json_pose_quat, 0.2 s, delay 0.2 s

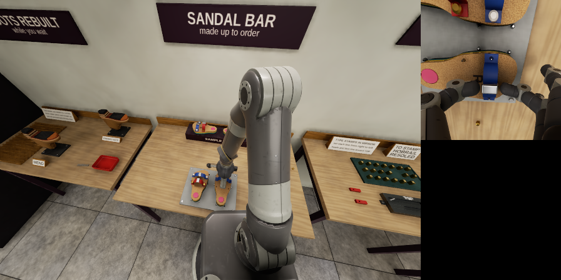R 400 68 887, -1 -1 -100, 98 -18 -1, 32, tips 0 -30 158, 30 96 176, 0 25 160, -30 96 175. Base. Camera 18 156 1702, 65 -1 -76, -1 -100 0
{"arm": {"position": [0.400, 0.068, 0.887], "rotation": [0.001, -0.769, -0.639, 0.005], "gripper": 0.032, "thumb": [0.000, -0.030, 0.158], "index": [0.030, 0.096, 0.176], "middle": [0.000, 0.025, 0.160], "ring": [-0.030, 0.096, 0.175]}, "base": [0.000, 0.000, 0.000]}

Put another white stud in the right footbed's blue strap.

{"arm": {"position": [0.400, 0.068, 0.890], "gripper": 0.034, "index": [0.030, 0.122, 0.159], "middle": [0.000, 0.027, 0.160], "ring": [-0.030, 0.123, 0.159]}}
